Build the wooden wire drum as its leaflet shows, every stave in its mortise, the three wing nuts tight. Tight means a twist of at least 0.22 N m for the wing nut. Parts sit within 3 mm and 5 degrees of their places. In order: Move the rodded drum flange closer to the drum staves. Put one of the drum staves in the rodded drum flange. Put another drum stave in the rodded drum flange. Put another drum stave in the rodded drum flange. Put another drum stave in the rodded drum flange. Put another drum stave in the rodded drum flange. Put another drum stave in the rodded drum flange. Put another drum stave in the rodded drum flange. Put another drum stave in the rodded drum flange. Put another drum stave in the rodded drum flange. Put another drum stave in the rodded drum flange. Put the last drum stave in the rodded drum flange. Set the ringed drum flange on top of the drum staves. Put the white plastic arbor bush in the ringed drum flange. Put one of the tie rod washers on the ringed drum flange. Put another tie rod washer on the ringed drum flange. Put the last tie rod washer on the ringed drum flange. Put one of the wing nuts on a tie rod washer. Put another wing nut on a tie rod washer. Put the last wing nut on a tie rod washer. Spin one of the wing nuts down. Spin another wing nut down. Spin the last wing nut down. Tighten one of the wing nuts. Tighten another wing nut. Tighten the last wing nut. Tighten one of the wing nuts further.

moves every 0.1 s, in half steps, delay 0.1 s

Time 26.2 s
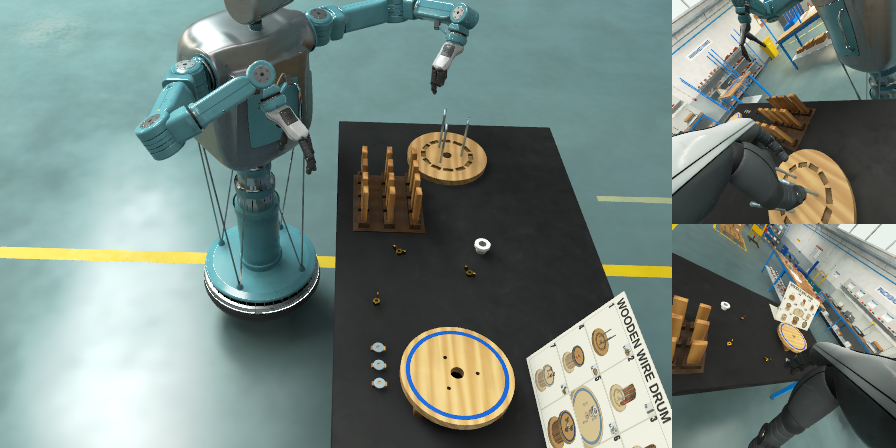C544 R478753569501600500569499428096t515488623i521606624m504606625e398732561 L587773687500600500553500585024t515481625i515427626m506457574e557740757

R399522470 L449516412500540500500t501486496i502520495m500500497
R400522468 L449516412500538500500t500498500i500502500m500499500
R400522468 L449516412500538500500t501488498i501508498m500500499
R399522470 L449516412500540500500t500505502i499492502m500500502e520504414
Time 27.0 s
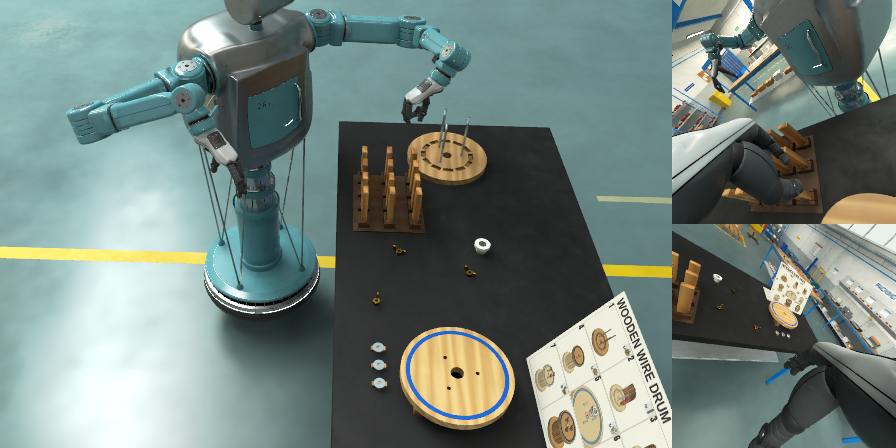C544 R434763556500600500569500428096t515488623i521606624m504606625e346737588 L564780648500600500592500540015t515475625i515432625m506456574e567745717

R439514481 L449518412498540499500
R462508489 L449520412498538499500
R484504495 L450524413500538500500
L458534427500532500500
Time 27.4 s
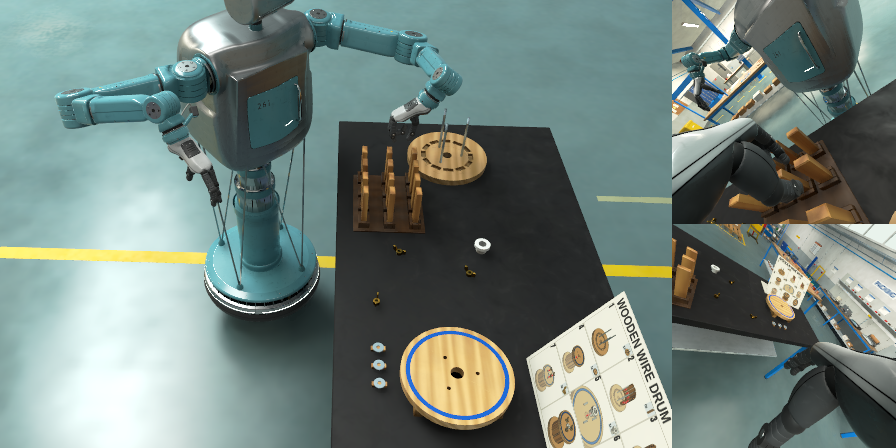C544 R422765553500600500569500428096t515488623i521606624m504606625e340736596 L553784630500600500599500513016t515475625i515432625m506456574e562747693

L469544448498522499500
L485548472498512499500
L495546490
L499536497
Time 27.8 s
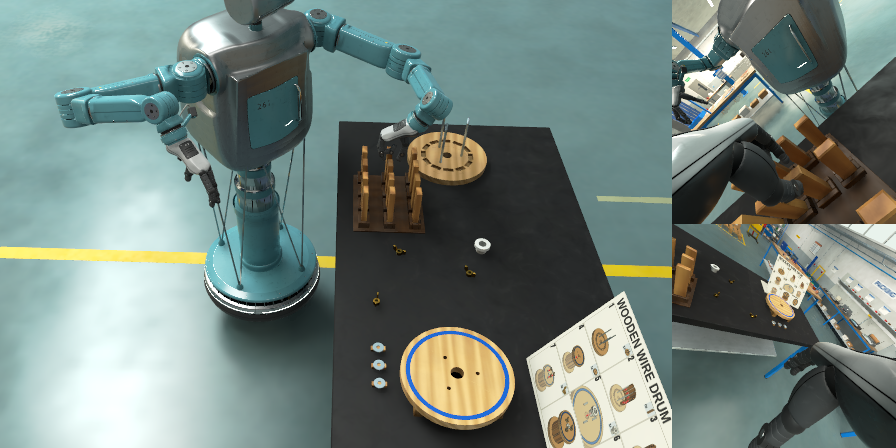C544 R422765553500600500569500428096t515488623i521606624m504606625e340736596 L548793620500600500600500498016t515475625i515432625m506456574e557751683

hold
hold
hold
Lt500495500i500502500
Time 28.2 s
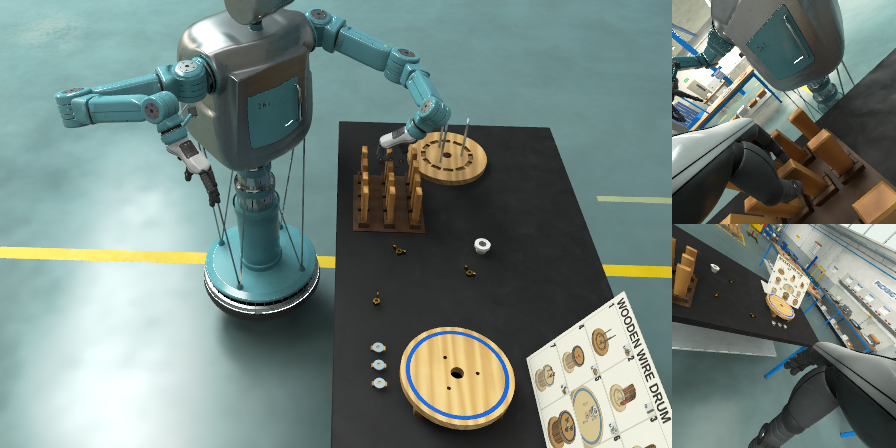C544 R422765553500600500569500428096t515488623i521606624m504606625e340736596 L548796620500600500600500498016t515475625i515432625m506456574e557752683

Lt500493500i500504500
hold
Lt500494500i500504500
Lt500495500i500504500
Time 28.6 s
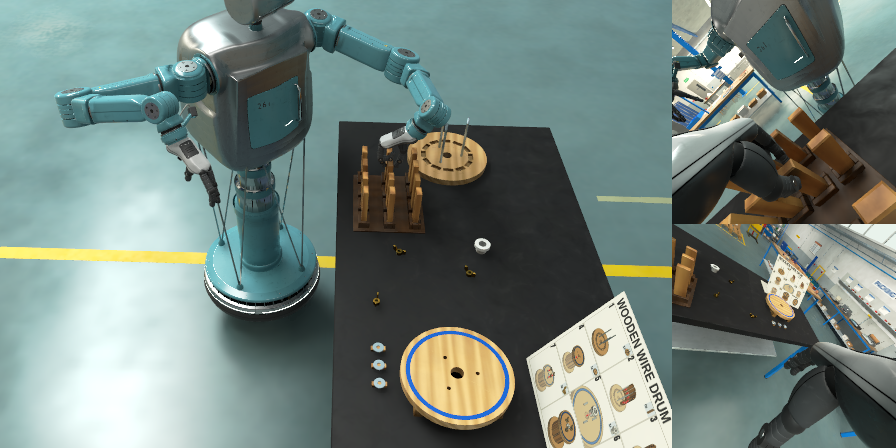C544 R422765553500600500569500428096t515488623i521606624m504606625e340736596 L548796620500600500600500498007t515468625i516436625m506456574e557752683

Lt500495500i500504500
Lt500495499i500505500
Li500503499
Lt500492497i501508497m500500498
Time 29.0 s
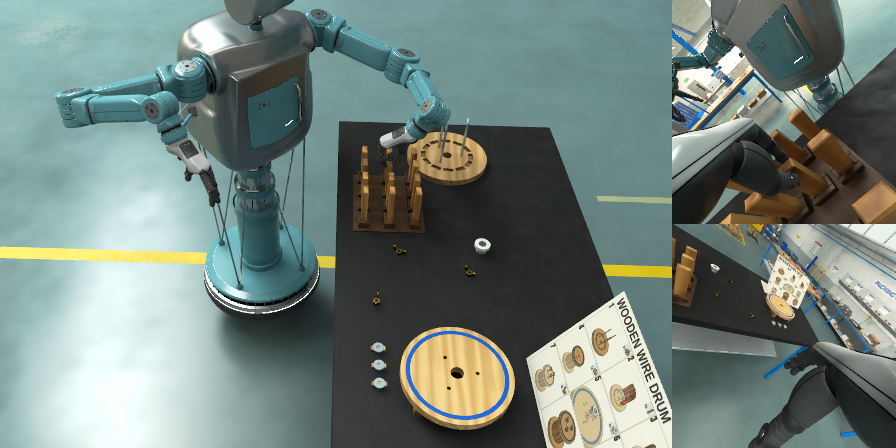C544 R422765553500600500569500428096t515488623i521606624m504606625e340736596 L548796620500600500600500498002t515465625i515438626m506456574e557752683

Lt501487495i502513495m500500497
L500496500t501486495m500500497e502490501
L500474500t501486495i502513496m500500497
L500446500m500500497
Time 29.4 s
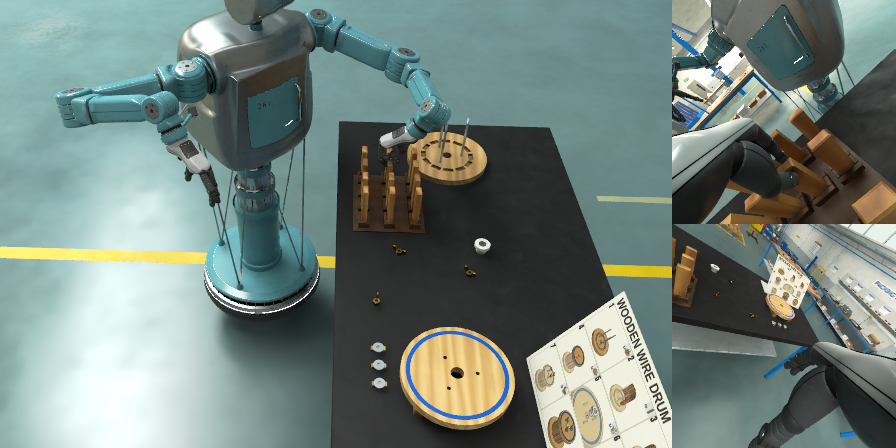C544 R422765553500600500569500428096t515488623i521606624m504606625e340736596 L548795620500600500600500498001t515464624i516439625m506456571e557751684

L500420500m500500497
L501402503m500500497
L506392506500498500500
L514390516500494500500m500500497e504442505
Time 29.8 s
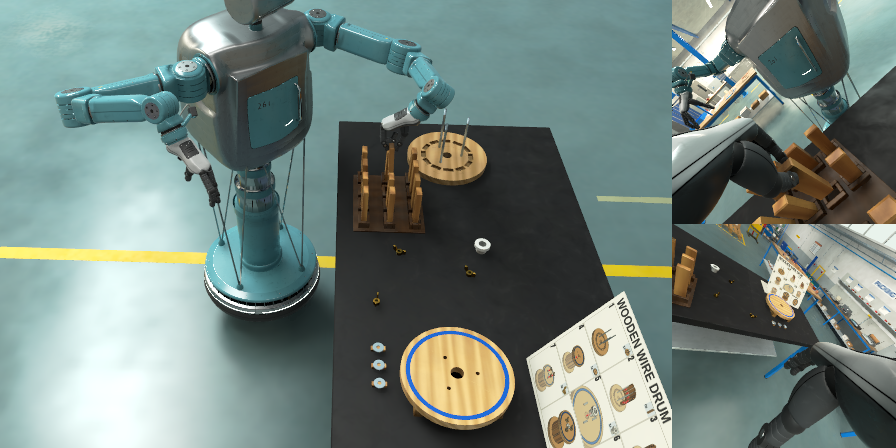C544 R422765553500600500569500428096t515488623i521606624m504606625e340736596 L548778620500600500600500498001t515464624i515439625m506456568e558744683

L530400531502486501500e510446522
L548414548502478501500m500500497e518456544
L564438563500470500500
L574458574500466500500m500499498
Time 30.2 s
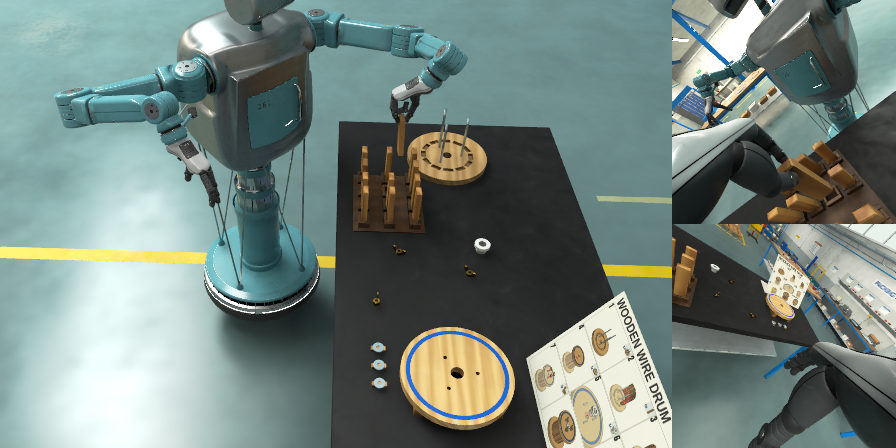C544 R422765553500600500569500428096t515488623i521606624m504606625e340736596 L556758628500600500599500510001t515464624i515439625m506456565e560733688

L578476579500464500500
L580486580500464500500
L581492583500464500500e516498576
L581492583502462501500e511494570
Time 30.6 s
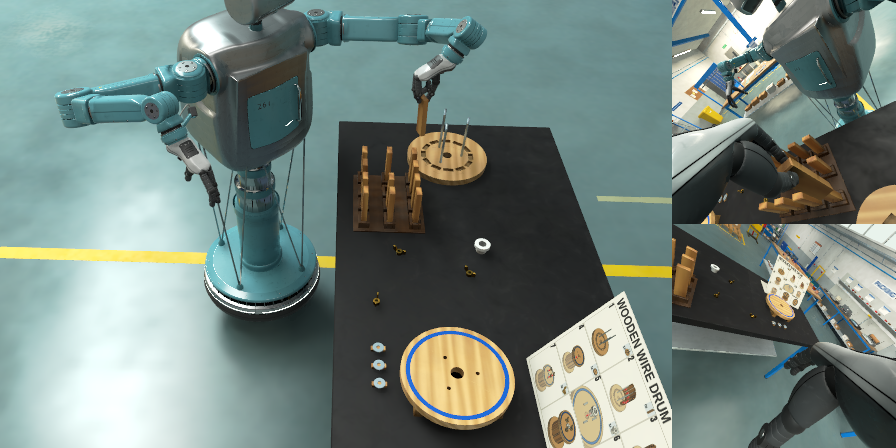C544 R422765553500600500569500428096t515488623i521606624m504606625e340736596 L572753644500600499593500536001t515464624i515439625m506455563e565732704

R500500500 L581490583502462501500e505492564
L580490580501464498500e502494553
L580490580501464498500e499490547
L580494580501464498500
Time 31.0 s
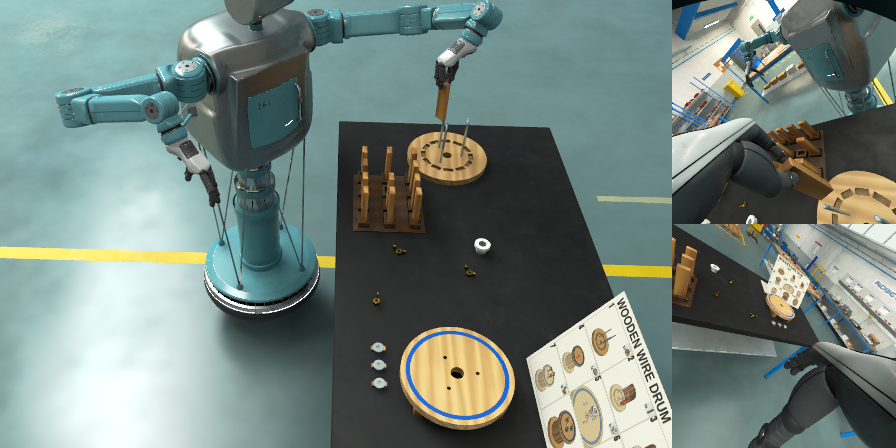C544 R422765553500600500569500428096t515488623i521606624m504606625e340736596 L591751663500600500578500562001t515464624i515439625m506455563e566730720

L580508580500464500500
L576528575500466500500
L563558562501470498500
L547584546501478498500
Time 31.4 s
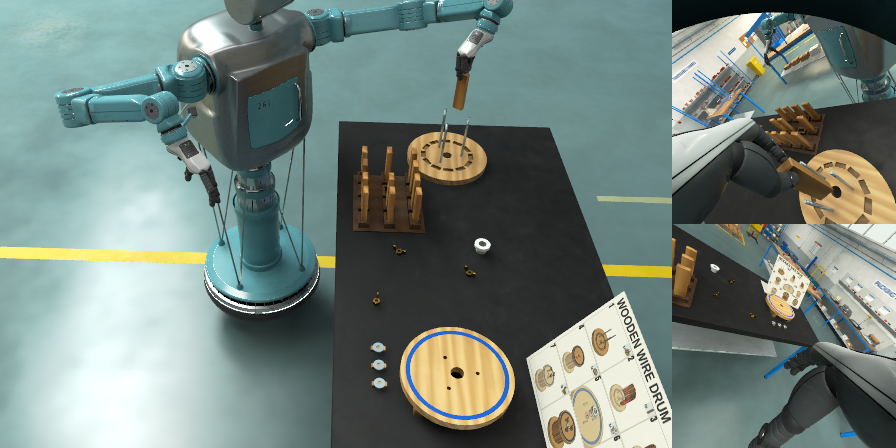C544 R422765553500600500569500428096t515488623i521606624m504606625e340736596 L605755678499600500563501578001t515464624i515439625m506455563e566730724

L527602528501488498500
L513608513501494498500
L503606502e495540527
L500596500e496534518
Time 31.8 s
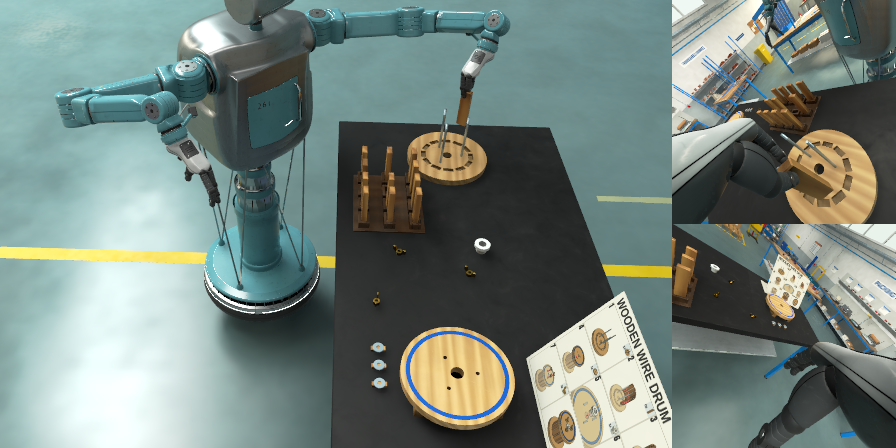C544 R422765553500600500569500428096t515488623i521606624m504606625e340736596 L610779683500600500556500583001t515464624i515439625m506455563e566741732

L500574500e496526510
L500550500e497520505
L500524500e499508502
hold
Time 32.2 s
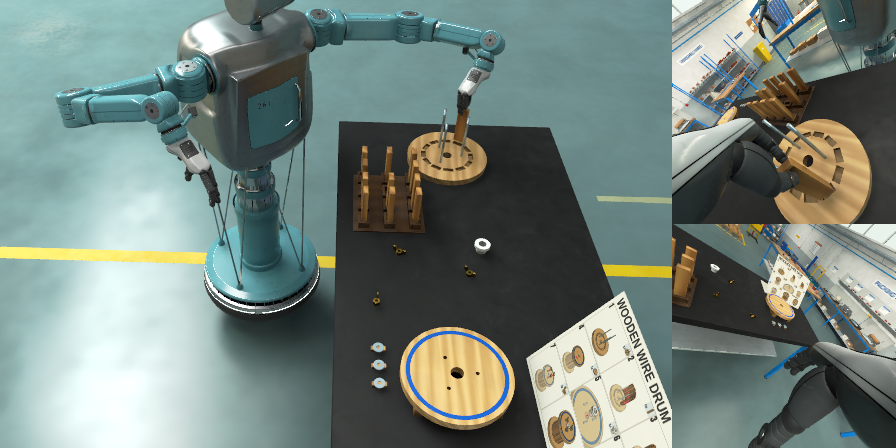C544 R422765553500600500569500428096t515488623i521606624m504606625e340736596 L610790683500600500556500583001t515464624i515439625m506455563e565745734

hold
hold
hold
L502502504493498503500
L503504507490498505500
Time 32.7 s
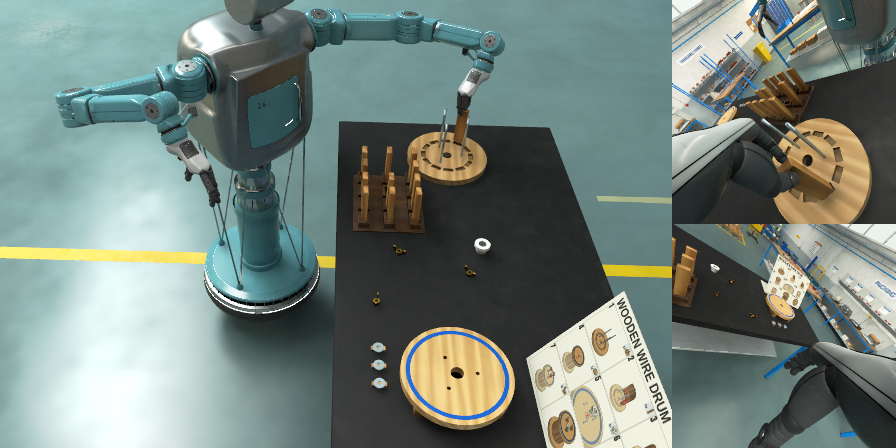C544 R422765553500600500569500428096t515488623i521606624m504606625e340736596 L610790683499600499556501583001t515464624i515439625m506455563e565745734

L503508507492498505500
L501508503
L498508499t502488496i502514495
L500508500
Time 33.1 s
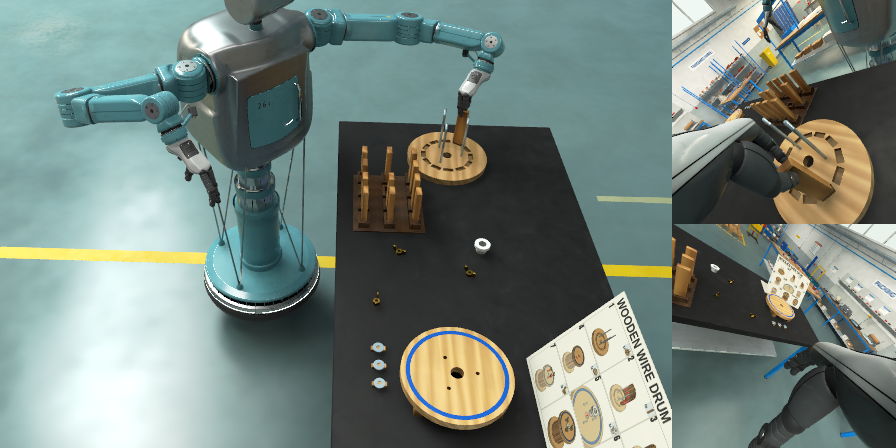C544 R422765553500600500569500428096t515488623i521606624m504606625e340736596 L610792683497600495555505583001t515464624i515439625m506455563e565746734

L500508500
L500508500
L500512500
L500514500
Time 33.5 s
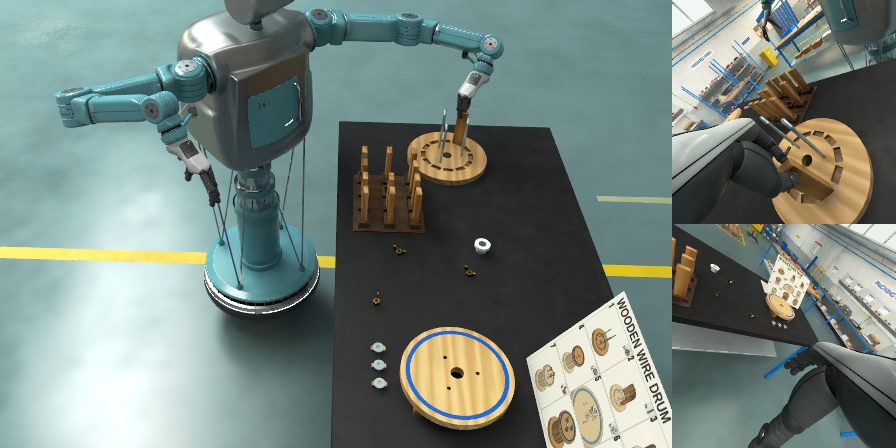C544 R422765553500600500569500428096t515488623i521606624m504606625e340736596 L610794683497600495555505583002t516464624i516439625m506455563e565747734

L500510500
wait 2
Lt501490497i502510497
Lt500497499i500504499
Lt500501500i500499500
Lt500501500i500499500
Lt500502500i500498500
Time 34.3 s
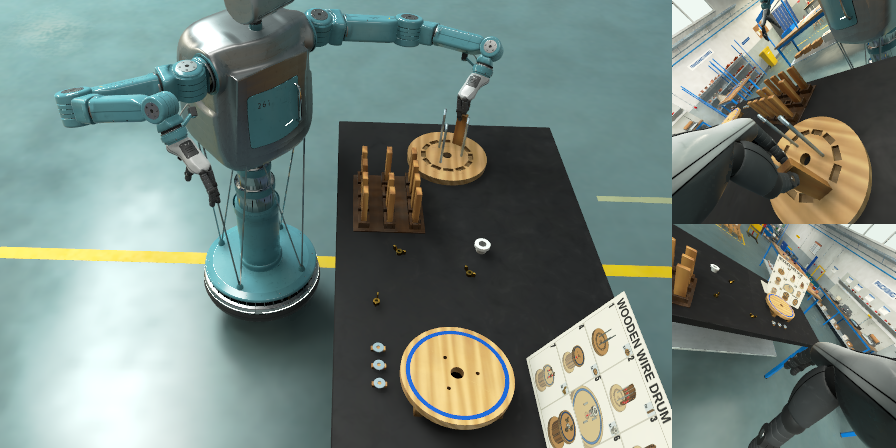C544 R422765553500600500569500428096t515488623i521606624m504606625e340736596 L610795683497600495555505583004t515465624i515438625m506455563e565748734

Lt500502500i500498500
Lt500507500i500494500m500500502
Lt500512500i500489500m500499504
Lt500515500i500487500m500501505
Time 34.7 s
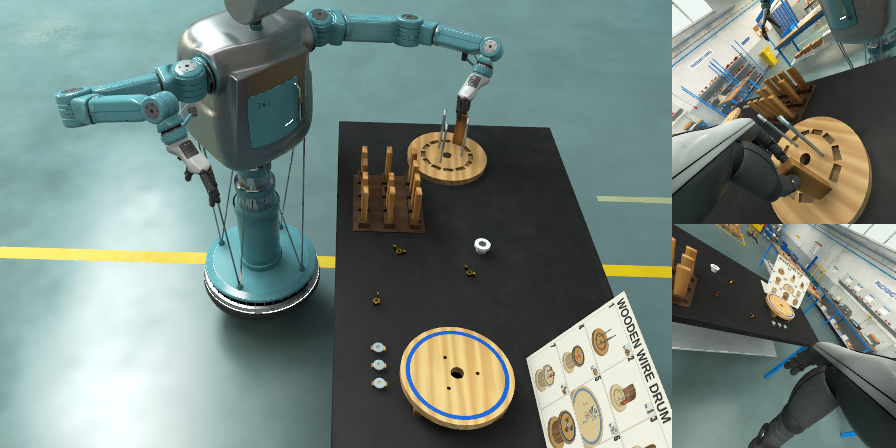C544 R422765553500600500569500428096t515488623i521606624m504606625e340736596 L610795683497600495555505583014t515472624i515431625m506455565e565748734

Li500492500m500500506
Lm500501505
Lm500501505
hold
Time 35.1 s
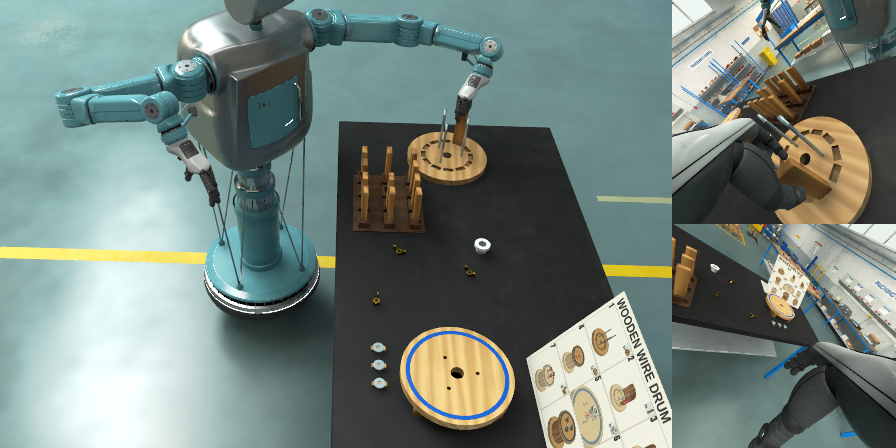C544 R422765553500600500569500428096t515488623i521606624m504606625e340736596 L610795683497600495555505583028t515483624i515423625m506455571e565748734

hold
L500496500m500500501
L500480500
L498458499
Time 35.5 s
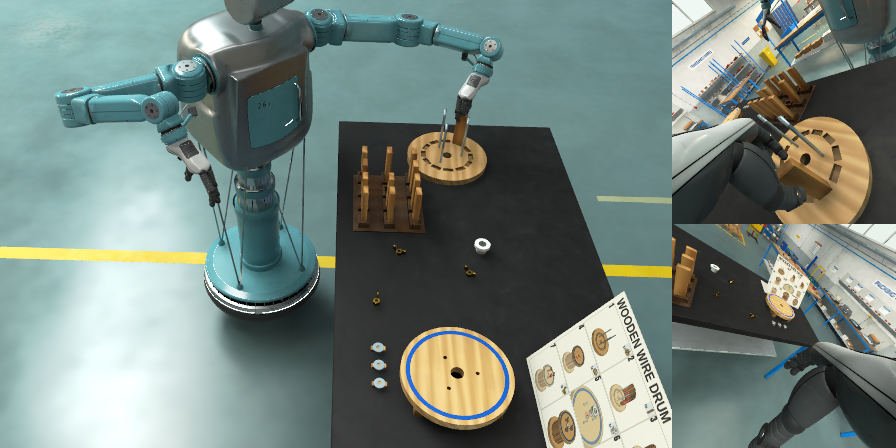C544 R422765553500600500569500428096t515488623i521606624m504606625e340736596 L610794683497600495555505583028t515483624i515423625m506456574e565747734

L495434497
L487422490500496500500
L466432472500490500500
L440454453500484500500e491486549
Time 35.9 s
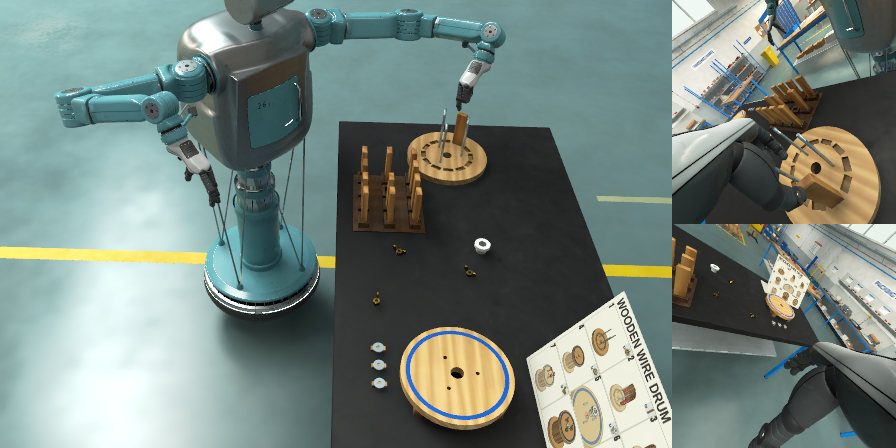C544 R422765553500600500569500428096t515488623i521606624m504606625e340736596 L607780681498600495552505585028t515483624i515423625m506456574e565743737

L424482441503482499500
L417502437502480501500
L415512436502478501500
L415514436499478502500
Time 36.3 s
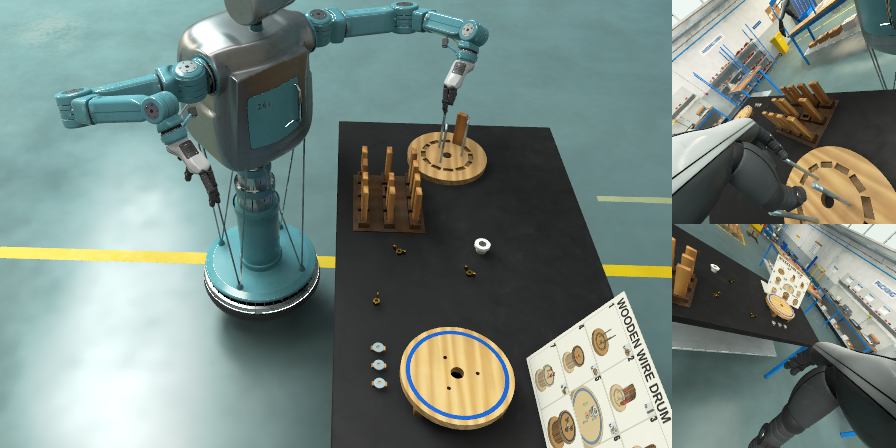C544 R422765553500600500569500428096t515488623i521606624m504606625e340736596 L593778670499600497541503591028t515483624i515423625m506456574e563742744

L415516436500478500500
L416516434500478500500
L416516434502478501500e505498489
L416514434501478503500
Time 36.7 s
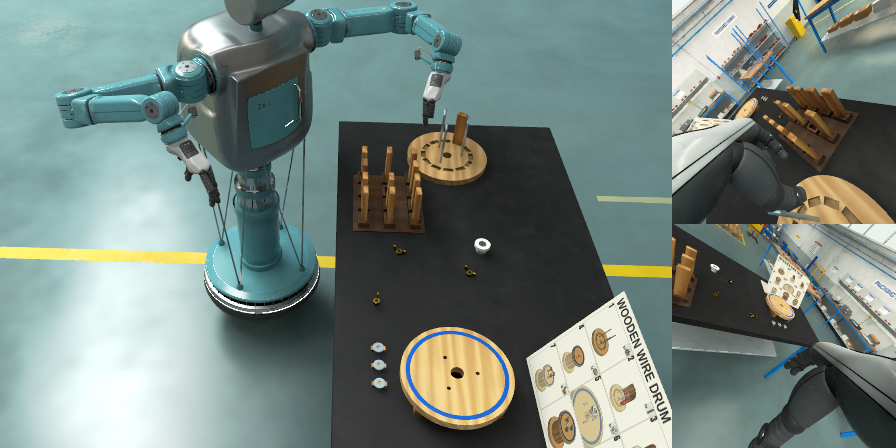C544 R422765553500600500569500428096t515488623i521606624m504606625e340736596 L575781656500600498526502597028t515483624i515423625m506456574e562743747

L416512434500478500500
L415514436500478500500
L419518438500480500500
L425524442502482501500
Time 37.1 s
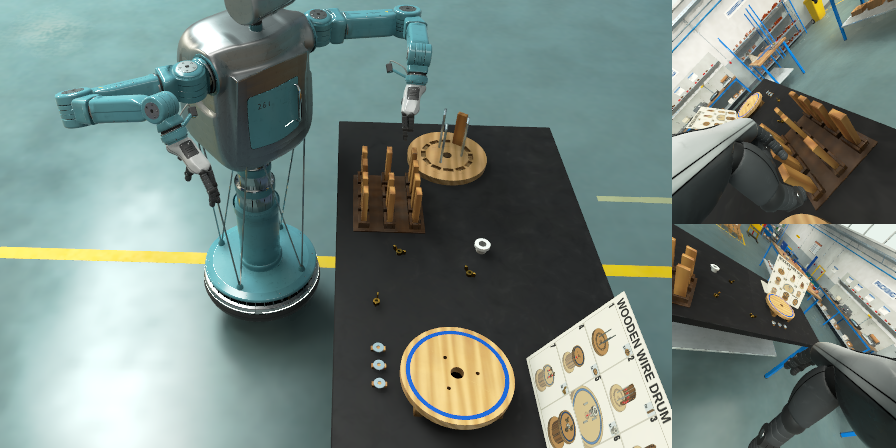C544 R422765553500600500569500428096t515488623i521606624m504606625e340736596 L558784643500600500511500599028t515483624i515423625m506456574e564744740

L446536457502486501500
L470546477499492502500
L488548493499496502500
L497542498
